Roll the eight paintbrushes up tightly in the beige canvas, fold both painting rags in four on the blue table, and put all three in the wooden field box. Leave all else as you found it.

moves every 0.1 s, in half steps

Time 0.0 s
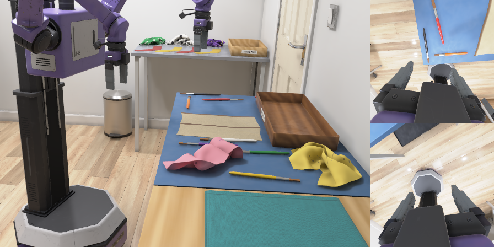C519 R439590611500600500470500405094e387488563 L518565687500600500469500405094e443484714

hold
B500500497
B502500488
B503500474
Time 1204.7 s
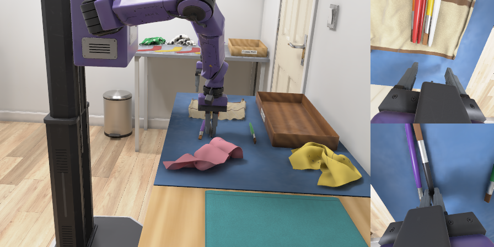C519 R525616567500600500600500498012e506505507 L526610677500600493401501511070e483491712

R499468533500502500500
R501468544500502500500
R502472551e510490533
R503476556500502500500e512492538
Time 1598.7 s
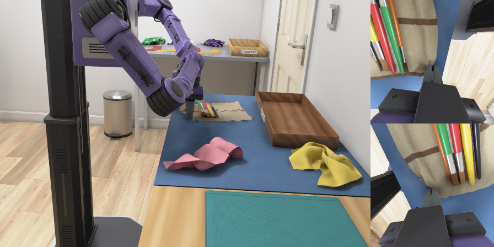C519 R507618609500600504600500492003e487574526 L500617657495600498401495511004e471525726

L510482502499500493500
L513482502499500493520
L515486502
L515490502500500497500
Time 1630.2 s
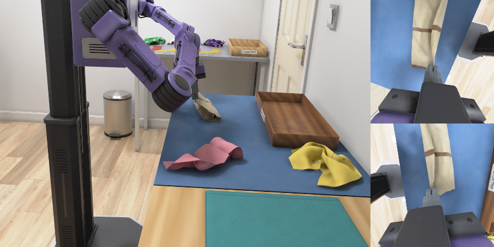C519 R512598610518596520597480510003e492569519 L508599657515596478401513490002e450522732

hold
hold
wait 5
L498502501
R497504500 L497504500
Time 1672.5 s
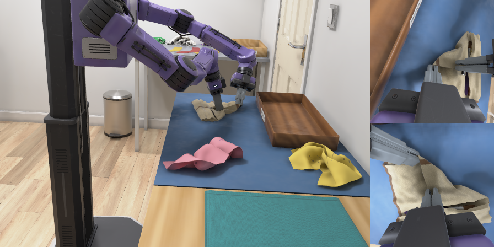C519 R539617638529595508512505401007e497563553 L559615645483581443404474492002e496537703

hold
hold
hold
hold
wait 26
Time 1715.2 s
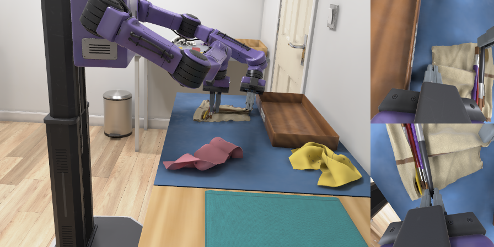C519 R531609607500600507599501485011e505552523 L566614626483580443402489514002e504540689

R502518506 L504502499
R501518507502500499500
R501518504
R500518503504500499500
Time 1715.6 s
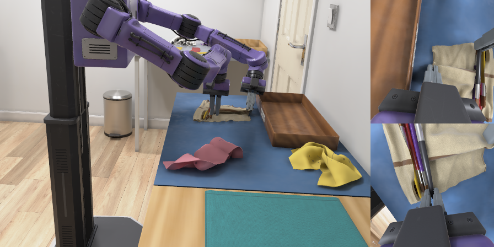C519 R531613608501600507599500485011e504553524 L567614626483580443402489514002e504540688

R500514503
R500510500
hold
hold
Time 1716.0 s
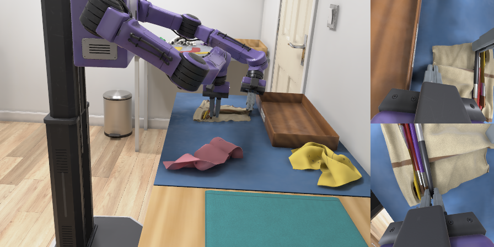C519 R531615608501600509599501485011e504554523 L567614626483580443402489514002e504540688

hold
R500500500
hold
hold
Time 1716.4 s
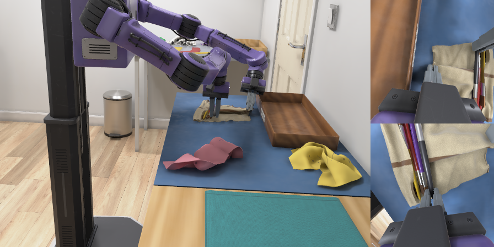C519 R531615608501600509599501485011e504554523 L567614626483580443402489514002e504540688

R500500500500500500509
hold
R502500499
R502498499
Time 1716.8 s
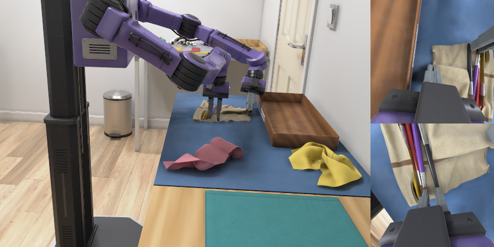C519 R531615608501600509599501485020e504554523 L567614626483580443402489514002e504540688

R503494500e498502501
R503486500e499500498
R508476501503500500500
R516470497506500500503
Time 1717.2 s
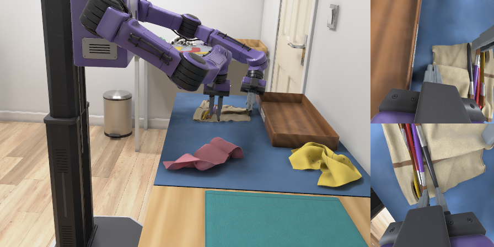C519 R532612608501600510599501485020e504554523 L567614626483580443402489514002e504540688

R527466495
R536468493506502500500
R542474493506502500500e504490499
R545480490e502494499
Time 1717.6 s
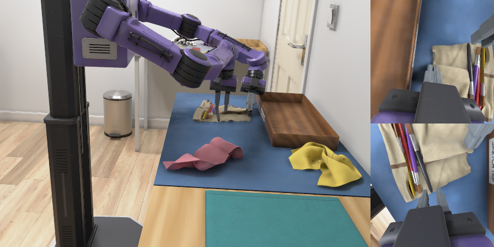C519 R538607607501599513599502484023e505552522 L567614626483580443402489514002e504540688

R546482492504500499500e501496502
R546486492504500499503
R549488492506500498500
R549490492507502499500
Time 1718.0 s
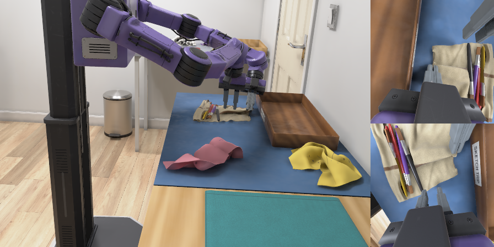C519 R546605605501599516599502484026e505551523 L567614626483580443402489514002e504540688

R549492492
R546492492506502500503e501500507
R534496494507500499500
R523498496
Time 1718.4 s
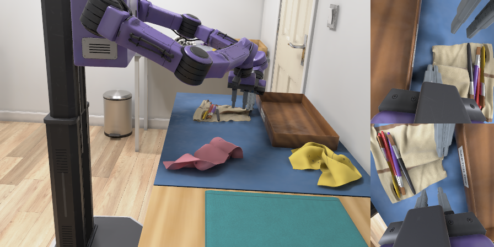C519 R553604604501598519599502484029e506550524 L567614626483580443402489514002e504540688

R511500498504500499500
hold
hold
hold
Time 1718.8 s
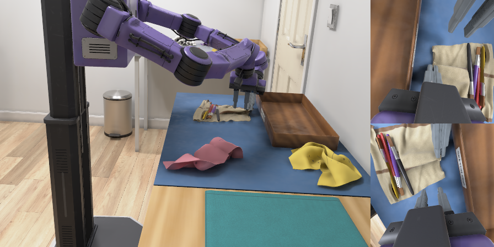C519 R554604604501598521599502484029e506550524 L567614626483580443402489514002e504540688

hold
hold
hold
hold
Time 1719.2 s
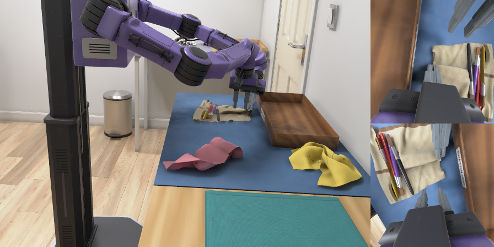C519 R554604604501598521599502484029e506550524 L567614626483580443402489514002e504540688

R503502503
R508504506497500500500
R515510511
R523516514497500500500
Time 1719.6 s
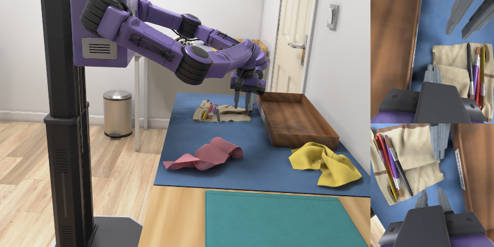C519 R556605605501598520599502484029e506550526 L567614626483580443402489514002e504540688

R527522516497500500500
R529524518497500500500
R527526519
R526526517497500500500
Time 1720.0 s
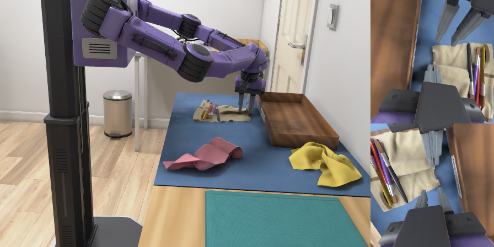C519 R561609608501598518599502484029e507550532 L567614626483580443402489514002e504540688

R524528516
R523530514
R520532514497502500500e494506542
R516534510
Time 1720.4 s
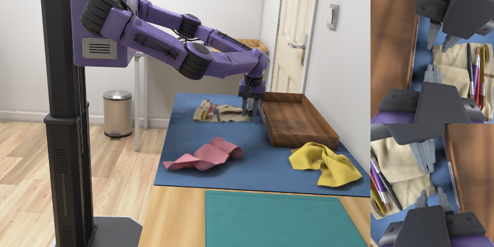C519 R564614611500599517599502484029e507550540 L567614626483580443402489514002e504540688

R509530508497500500500
R505522503
R501512502499500498500
hold
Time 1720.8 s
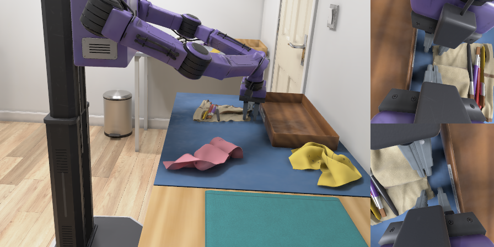C519 R565618612501599516599502483029e506551544 L567614626483580443402489514002e504540688

R500502500
hold
hold
hold
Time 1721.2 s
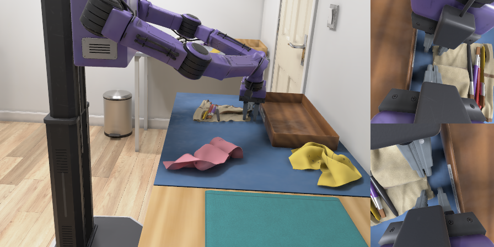C519 R565618612501599516599502483029e506551544 L567614626483580443402489514002e504540688

hold
hold
hold
R500500500500500500496
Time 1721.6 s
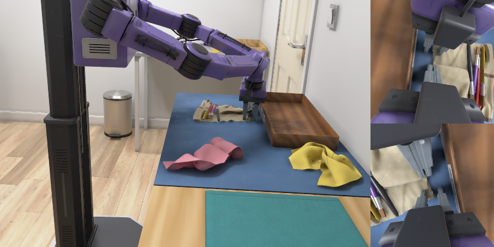C519 R565618612501599516599502483028e506551544 L567614626483580443402489514002e504540688

hold
R498500501500500500496
hold
R497500500500500500496
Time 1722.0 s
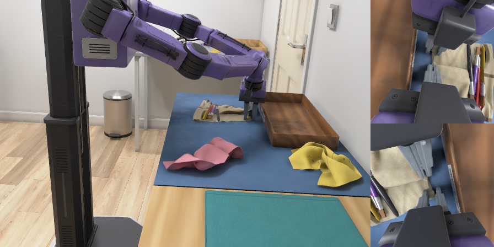C519 R565618612501599516599502483017e506551544 L567614626483580443402489514002e504540688

hold
R499500498500500500496
hold
hold
hold
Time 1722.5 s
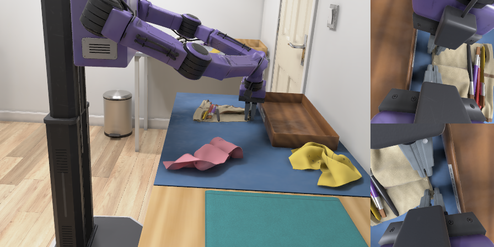C519 R565618612501599516599502483013e506551544 L567614626483580443402489514002e504540688

R500500500500500500497
R499500498500500500505
R497500500500500500507
hold
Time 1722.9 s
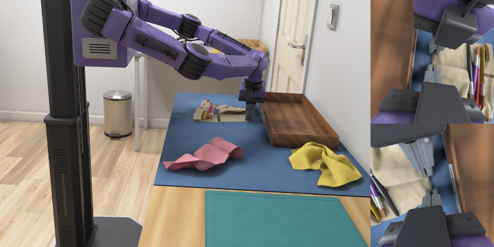C519 R565618612501599516599502483006e506551544 L567614626483580443402489514002e504540688

hold
R500500500
R500500500500500500497
hold
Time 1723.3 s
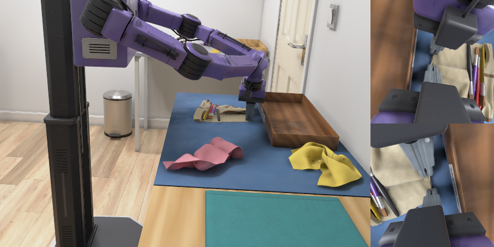C519 R565618612501599516599502483003e506551544 L567614626483580443402489514002e504540688

hold
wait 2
R499500498500500500505
hold
hold
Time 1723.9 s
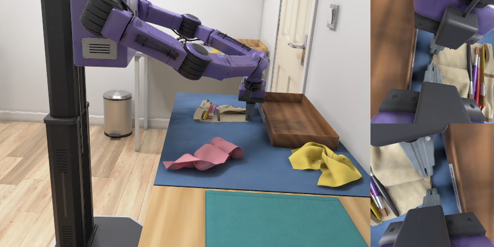C519 R565618612501599516599502483003e506551543 L567614626483580443402489514002e504540688

R500500500
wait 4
R500498497
R499498493
R499496487502500499500 L501498502502500499500
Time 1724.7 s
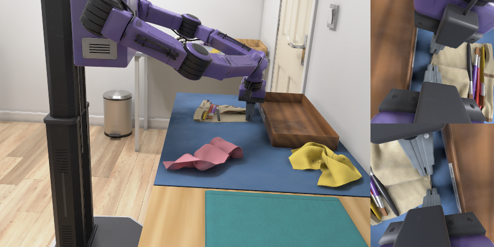C519 R565618611501599516599502483003e506551543 L567614626483580443402489514002e504540688

R497494481 L503498503503502500500
R497492476 L502496506
R498488473 L501494504503502500500
R498486473501500502500e497506469 L501492504504500499500
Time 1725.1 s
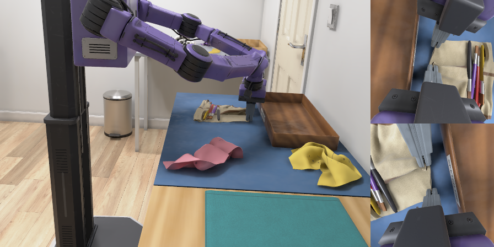C519 R564617608501599516599501483003e507551538 L567614626482581444402489515002e504540688

R496484474503500500500 L501490504504500499500
R495482476504500502500 L500490506504500499500
R495480476 L498488504504502499500
R493478477503500503500 L495486504506502498500
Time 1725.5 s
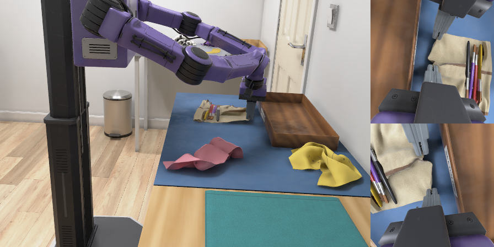C519 R564613603501598518599502483003e506552532 L567612627483583447402489515002e504538689

R493476480503500503500 L495482504505502496500
R491474481504500505500 L494478505505500496500
R488472484504500505500 L494476505505500496500
R487472488 L493476504505500496500
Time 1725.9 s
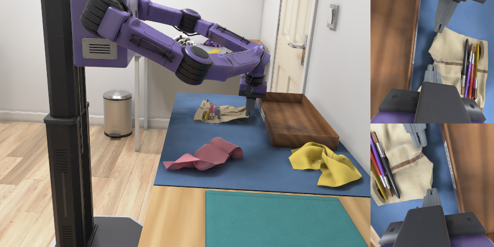C519 R562609600499598520598505483003e506551527 L566608628485585449401491514002e504535692

R488472492503500503500 L493474504505502496500
R486474496503500503500e497498484 L490476504505502496500
R485472498504500502500e497500484 L489474502503502495500
R483472499504500502500 L487474503503500495500
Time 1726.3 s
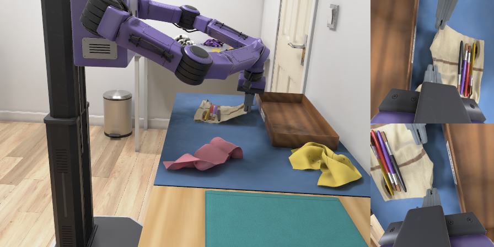C519 R560604599498597522598506483003e506550524 L565604629487586451401494515002e503532695

R483474499504500502500 L484474503503500495500
R484476500 L484476503
R487478501503500503500 L486480502502502496500
R490484501 L490484501
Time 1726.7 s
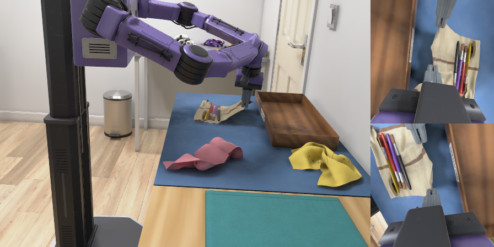C519 R558601599497597524598507483003e506549521 L562601629489587453401496515002e501529699

R493488501 L494488500
L497494500502500499500
hold
hold
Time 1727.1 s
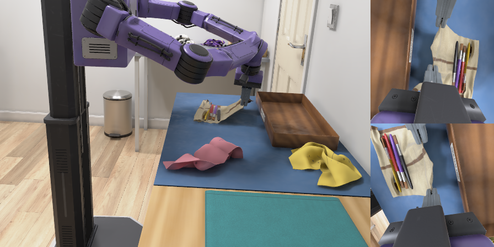C519 R557599599496597524598508483003e506548520 L562599629490588453401497515002e500528700

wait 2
R504506499 L502502499498500501500
R509512498 L504506499
R516522497498500501500 L509510498497500505500
R520530499497500500500e500512521 L511514498497500505500
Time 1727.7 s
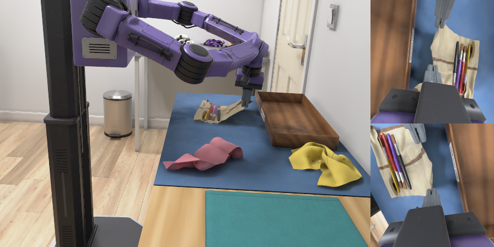C519 R558601599496597524598508483003e506548521 L562600629489587453401496515002e501528699

R523536499496500501500 L513516497495500507500
R521540500496500498500 L511516498495500507500
R520540499495500494500 L510514499
R518542500494500490500 L507514499
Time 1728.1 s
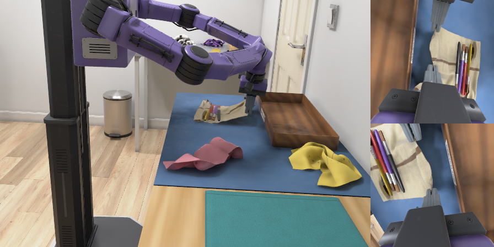C519 R561606599496598522598508483003e506550526 L564602629486586451401492515002e503531696

R516540500494500487500 L506512498
R514540501494500487500e494518511 L506510498
R513534502497500487500 L504508499
R508528501496500490500 L503506500
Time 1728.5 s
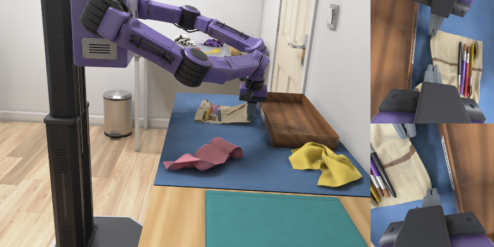C519 R564614599503598518599500483003e505553528 L565605628485585450401492515002e503532694

R504516502 L500504500
hold
hold
hold
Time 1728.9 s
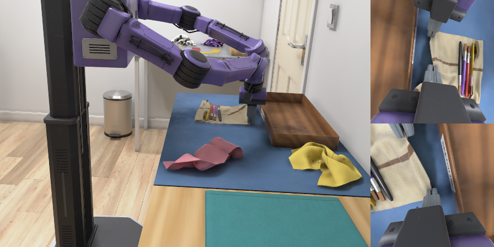C519 R565616599506598517599497483003e505553528 L566605628485585450401492515002e503532694

R503498497500500500518
R506498498
hold
R503498500
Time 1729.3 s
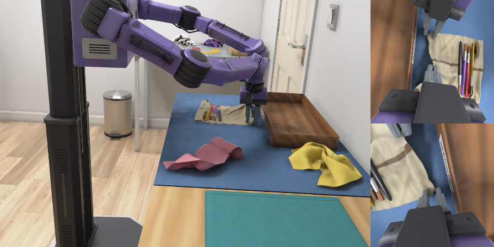C519 R565616599506598517599497483021e505553528 L566605628485585450401492515002e503532694

R500492500
R500486500503500500500
R493474501506500500500
R484464503508500501500 L500500500
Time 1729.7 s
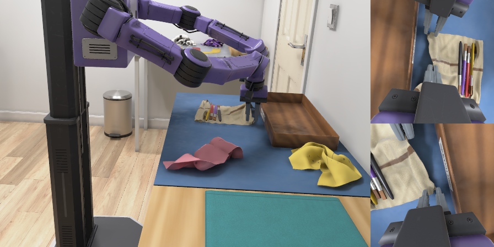C519 R565614599506598519599497483021e505552527 L566605628485585450401492515002e503532694

R470458508511500501500e492500467
R456458517513498502500e488502462
R445464522513498502500e487508466
R440472526511500501500e488508471
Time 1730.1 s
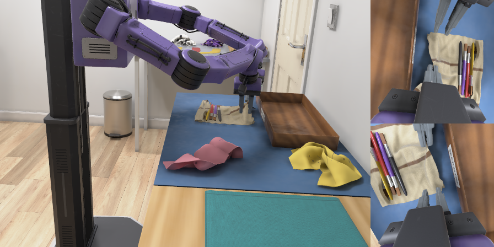C519 R558606602505596526599499484021e504552521 L566605628485585450401492515002e503532694

R439478527510500502500e489508475
R437482528510500502500e489508478
R436486530510498502500e490510482
R437488531510500502503e490510485
